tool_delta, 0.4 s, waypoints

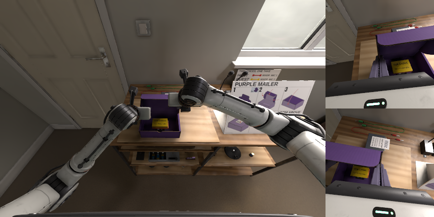R 84 398 386, -1 82 57, 100 0 1, 2. L -112 427 386, 2 69 72, 100 0 -2, 2. Base. Head 0 47. Camera 572, 0 73 68, 100 0 0

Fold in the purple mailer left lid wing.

R466497503496534507498 L474503502505535494498 E500500
